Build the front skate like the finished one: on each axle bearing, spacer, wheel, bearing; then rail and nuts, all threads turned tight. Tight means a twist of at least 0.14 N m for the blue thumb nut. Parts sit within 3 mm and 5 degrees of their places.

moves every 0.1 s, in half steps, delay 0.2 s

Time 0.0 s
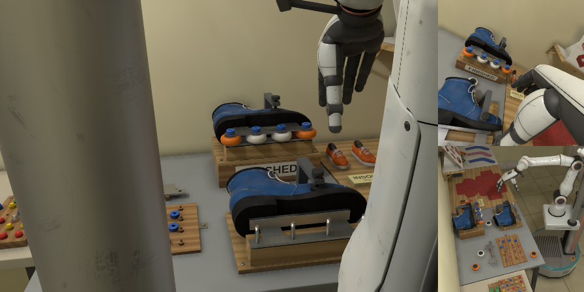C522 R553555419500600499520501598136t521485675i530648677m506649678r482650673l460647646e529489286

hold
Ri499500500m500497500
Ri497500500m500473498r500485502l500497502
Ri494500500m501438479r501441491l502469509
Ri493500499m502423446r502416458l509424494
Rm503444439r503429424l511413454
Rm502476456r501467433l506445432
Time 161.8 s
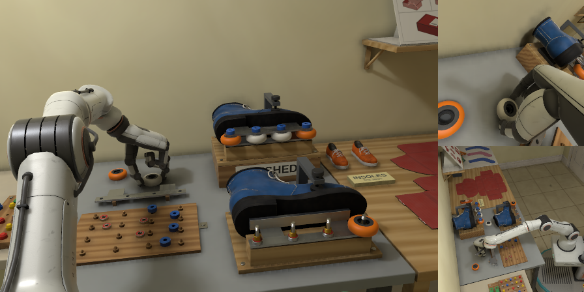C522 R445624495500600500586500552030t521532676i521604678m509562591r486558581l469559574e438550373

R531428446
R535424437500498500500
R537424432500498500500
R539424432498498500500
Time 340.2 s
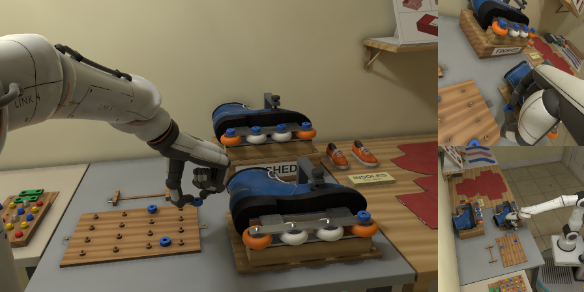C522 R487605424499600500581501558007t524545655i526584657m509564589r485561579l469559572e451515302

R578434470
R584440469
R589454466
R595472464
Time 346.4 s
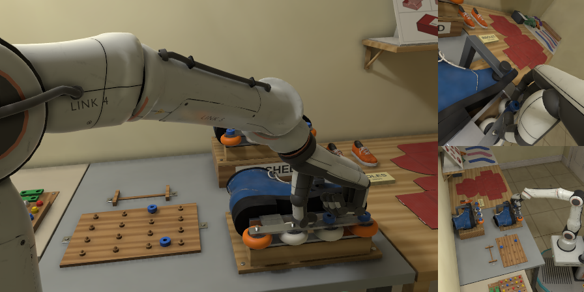C522 R549607400500600500592500539015t525543655i524596658m509562605r486557594l470555585e455515307

R517500536t500499500i500498499
R487500551i500499500
R465500533
R459500499t504506498
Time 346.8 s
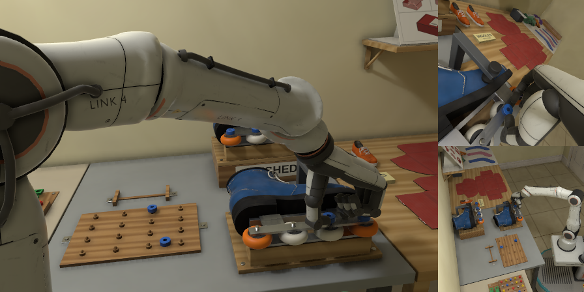C522 R553607402499600500592501539018t521537656i525590656m509562605r486557594l470555585e458516310

R479498463t501503499
R511496447t500501500
R536500465
R540500499i501494498
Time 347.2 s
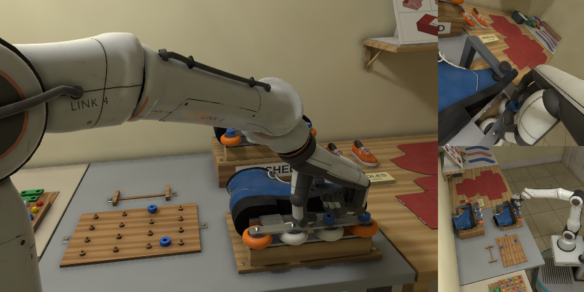C522 R548607401501600500592500539015t525543654i524596658m509562605r486557594l470555585e455515308

R517500536i500498499
R487500549
R465500533i500501500
R459500499t503506498
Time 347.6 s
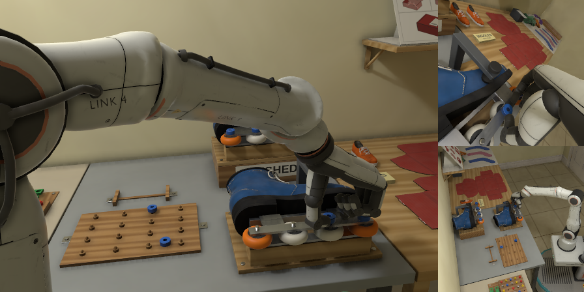C522 R553607402499600500592501539017t521537656i525590656m509562605r486557594l470555585e458516310

R479498463t501502499
R511498449
R536500465
R540500499t500499501i500494499
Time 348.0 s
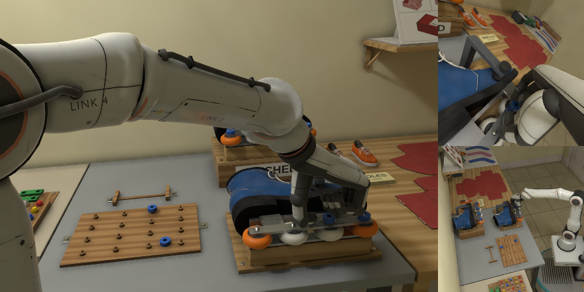C522 R548607401501600500592500539015t525543654i525596658m509562605r486557594l470555585e455515308

R519500535
R487500551i500499500
R463500533t503504499i500501500
R459500499t503507498
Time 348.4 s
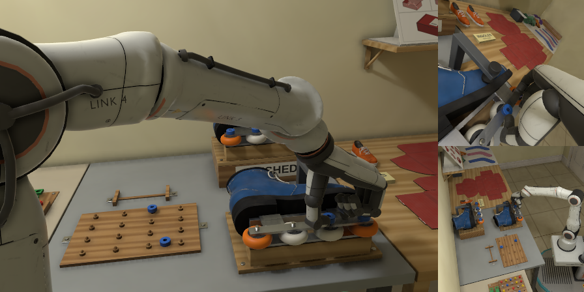C522 R553607402499600500592501539018t521537656i525590657m509562605r486557594l470555585e458516310

R481498461t501502499
R513498447
R537500467
R539500501t499499500i500494498
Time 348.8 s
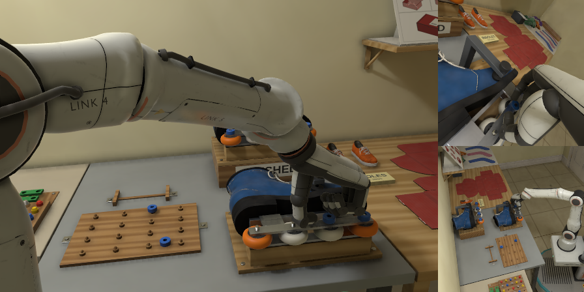C522 R548607401501600500592500539015t525543654i524596658m509562605r486557594l470555585e455515308

R517500536i500498499
R487500549i500499500
R465500531t503504500
R461500499t504507499
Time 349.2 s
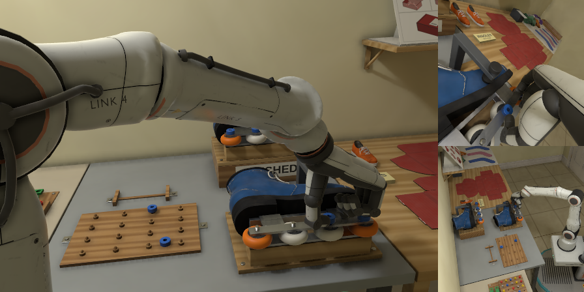C522 R553607402499600500592501539018t521537655i525590656m509562605r486557594l470555585e458516311

R481498463t502503500
R511498449t501500500
R534500465t500499500
R538500499t499499500i500494498
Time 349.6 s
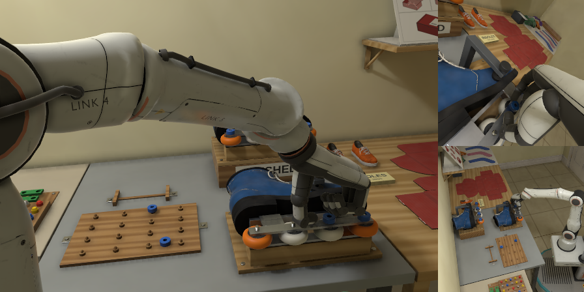C522 R548607401500600500592500539014t525543654i524596658m509562605r486557594l470555585e455515308

R519500535i500498499
R489500549
R465500531i500501500
R459500499t504507499
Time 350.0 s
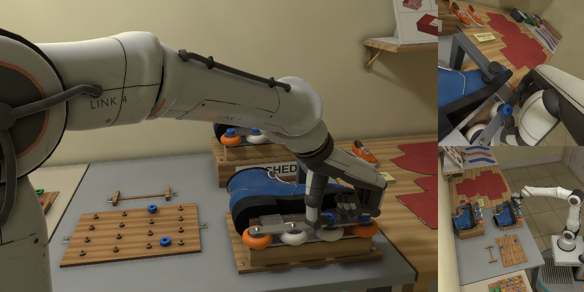C522 R553607402499600500592501539018t521537655i525590656m509562605r486557594l470555585e458516311

R481498463t502503499
R511498449t501500500
R534500465t500499500i500495499
R540500499t499499500i500494498
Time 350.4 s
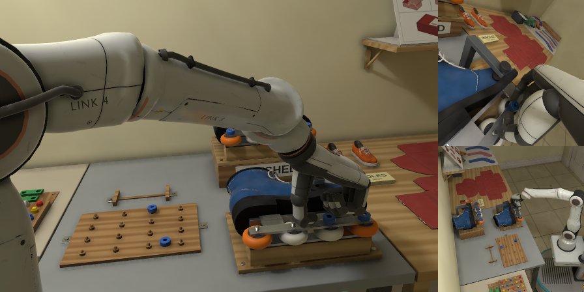C522 R548607401500600500592500539014t525543654i524596658m509562605r486557594l470555585e455515308

R519500535
R487500551i500499500
R463500533i500501501
R459500499t504506499
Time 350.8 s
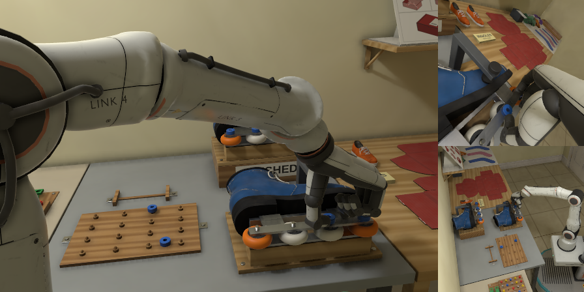C522 R553607402499600500592501539018t521537655i525590656m509562605r486557594l470555585e458516311

R481498461t501502500
R513498447
R536502465
R539500501t500499500i500494498
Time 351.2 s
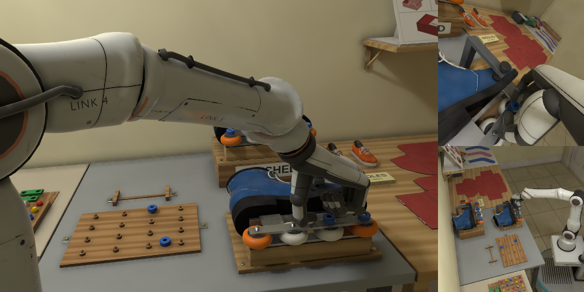C522 R548607401501600500592500539015t525543654i524597658m509562605r486557594l470555585e455515308

R517498536i500498499
R489498549
R465500533t503504499i500501500
R458502502t503506499
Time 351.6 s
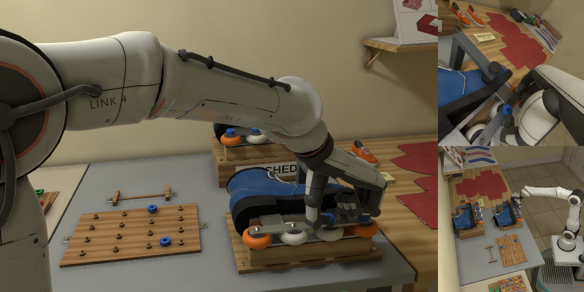C522 R553607402499600500592501539018t522537655i525590656m509562605r486557594l470555585e458516310

R470500489
R489498494t500501500
Rt500499500
Rt499499500i500498500
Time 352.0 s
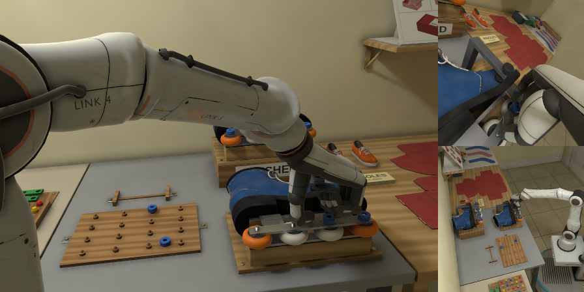C522 R546607404500600500592500539013t525543655i525592657m509562605r486557594l470555585e456515309

R501498494
R511498472
R524498451
R536500463
R538500499i500494498
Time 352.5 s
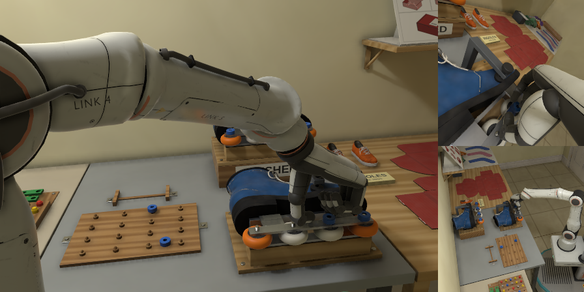C522 R547607403500600500592500539015t524542655i525595658m509562605r486557594l470555585e455515308

R517500536i500498499
R487500549i500500499
R465500531t503504499i500501500
R461500499t504506499
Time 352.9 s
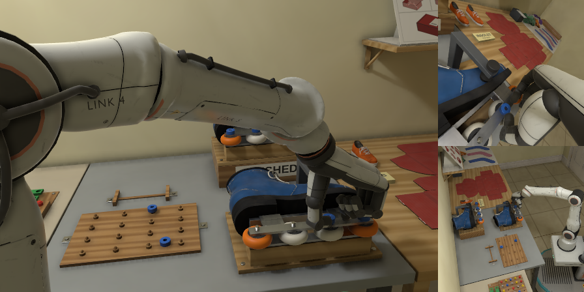C522 R553607401499600500592501539016t522539655i525590656m509562605r486557594l470555585e458516311

R481498463
R511498449t500500501
R534502465t499499500
R538502499i500494499
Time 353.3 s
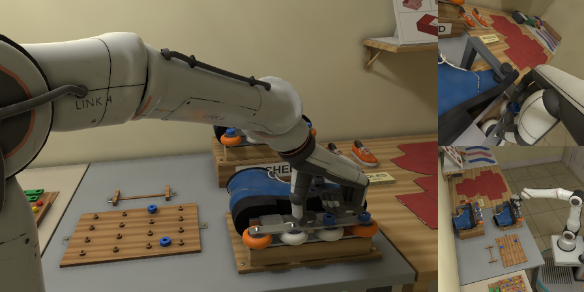C522 R547607402501600500592500539014t525543654i525595658m509562605r486557594l470555585e455515308

R519500535i500498500
R487498549
R465500533i500501500
R459500499t504506499
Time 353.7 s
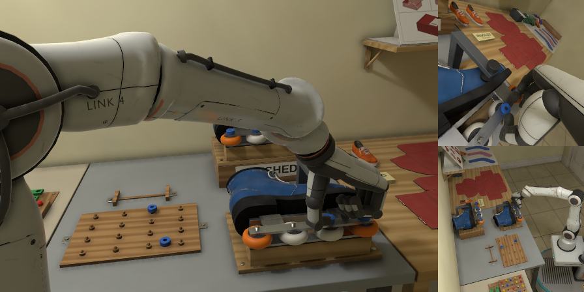C522 R553607401499600500592501539016t522539655i525590656m509562605r486557594l470555585e458516311

R479498465t501502500
R510496453
R533500470
R536502499i500494498
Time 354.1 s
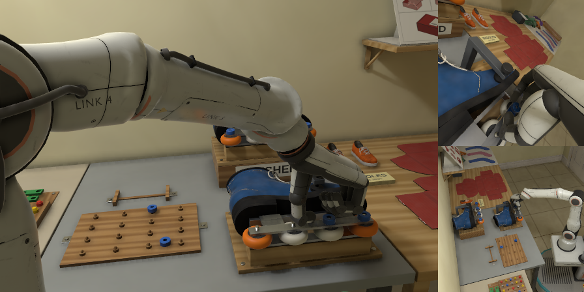C522 R547607403500600500592500539014t525543654i525595658m509562605r486557594l470555585e455515308

R519500529
R493498538i500499500
R469498522
R463502497t503505499
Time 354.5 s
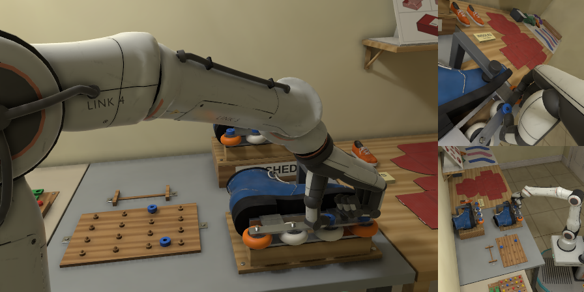C522 R553607401499600500592501539016t522539655i525591656m509562605r486557594l470555585e458516311

R482500469
R509498460
R530500474t499499500
R535500502i500495498
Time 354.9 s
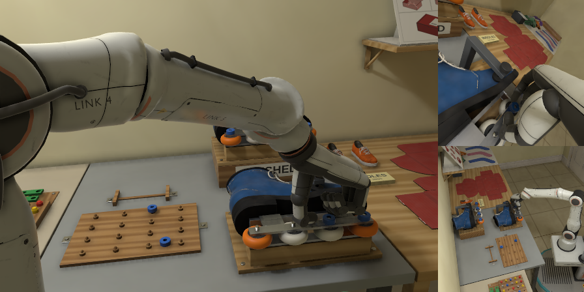C522 R548607401500600500592500539014t525543655i524595658m509562605r486557594l470555585e455515307

R518500529i500498499
R491500538i500499500
R470498524t503504499i500501500
R463500497t504506499i500501500
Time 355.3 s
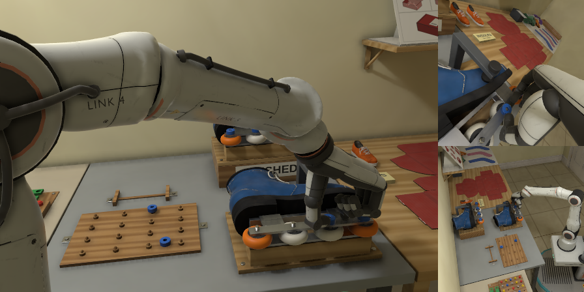C522 R553607401499600500592501539016t522539655i525591656m509562605r486557594l470555585e458516311

R482500469t502502500i499500500
R507498460t500500501i500499500
R530500474t499499500
R535500502i501495499
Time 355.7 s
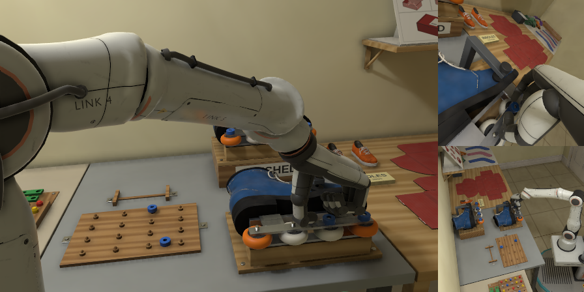C522 R548607401500600500592500539014t525543655i524595658m509562605r486557594l470555585e455515307

R518500529
R491500538i500499500
R469498522
R463500497t503505500
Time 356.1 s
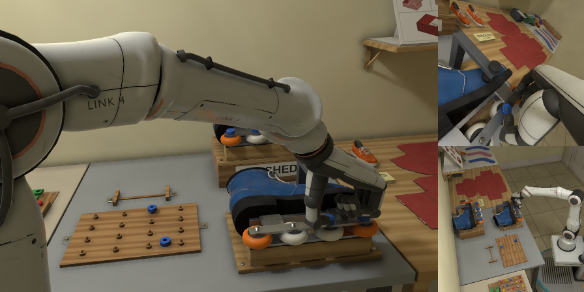C522 R553607401499600500592501539016t522539655i525591657m509562605r486557594l470555585e458516311

R482498469t501502500
R509498460
R530502474i500496498
R535502502i500495498
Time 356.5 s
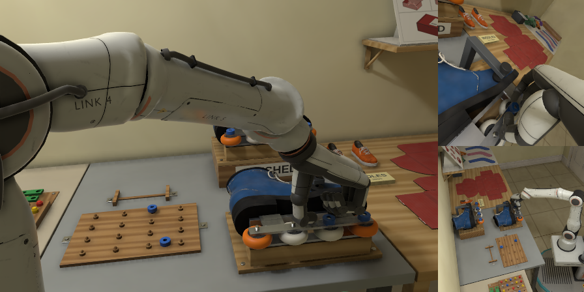C522 R548607402500600500592500539014t525543655i524595658m509562605r486557594l470555585e455515308

R518500529i500498499
R491498538i500499500
R469498522
R465500496t503505499i500501500
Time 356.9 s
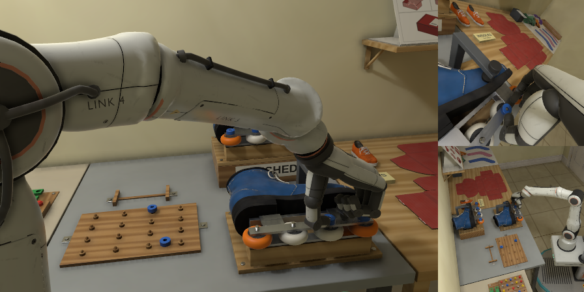C522 R553607401499600500592501539016t522539655i525591656m509562605r486557594l470555585e458516311

R482500469
R507498460t500500499
R530500474t500499500i500496499
R537502501i500495499
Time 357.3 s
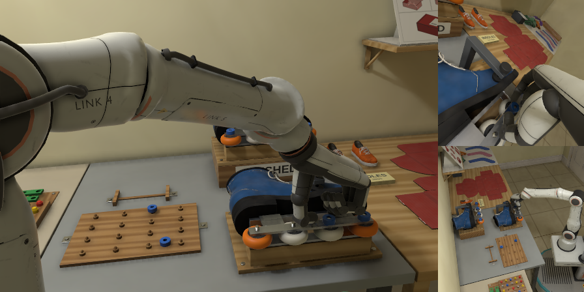C522 R548607402500600500592500539014t525543655i525595658m509562605r486557594l470555585e455515308

R518500529
R491498538i500499500
R469498522t502504499
R463502497t503506499
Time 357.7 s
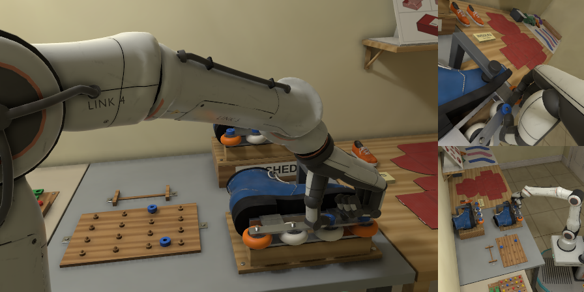C522 R553607401499600500592501539016t522539655i525591656m509562605r486557594l470555585e458516311

R480500469t501502500
R507498460
R530500472t500499500
R536502499i500495498
